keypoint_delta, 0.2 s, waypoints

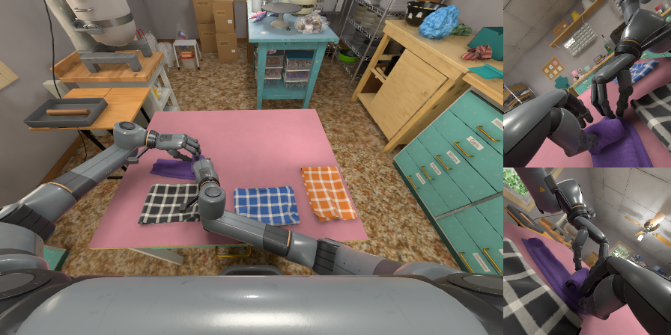R -189 546 368, -17 85 49, -30 -52 80, 6, tips 17 35 123, 25 58 125, 6 58 125, -14 59 121. L -233 518 422, 44 90 5, -89 44 -13, 21, tips 17 -28 124, 25 -65 125, 6 -65 125, -14 -65 121. Base. Head 0 54. Camera 695, 0 81 58, 100 0 0

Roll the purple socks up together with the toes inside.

R500500500501502496499497503t500500500i500500500m500500500r500500500 L514488502468509495480515497t500503500i501496500m500496500r499496500 E500499
